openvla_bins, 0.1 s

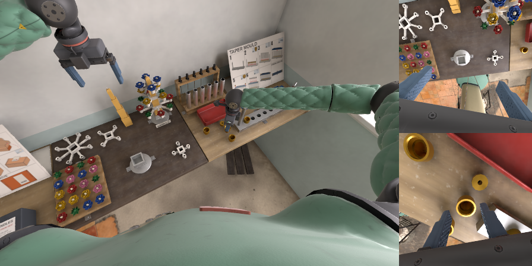R 157 -43 933, 0 52 85, 29 -82 50, 49. L -311 -165 539, 0 52 85, 99 -10 6, 110. Base. Camera 839, 0 -52 -85

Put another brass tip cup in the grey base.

128 128 128 128 128 128 114 128 128 128 128 128 128 255 128 128 128
